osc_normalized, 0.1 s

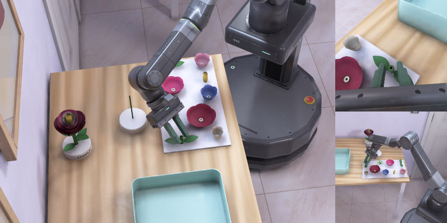R 742 34 41, 12 67 -73, 98 -18 0, 24. Camera 1585 596 1477, -50 -36 -79, -54 84 -4

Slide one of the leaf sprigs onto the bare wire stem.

[0.000, 0.000, 0.000, 0.000, 0.000, 0.000, 0.85]
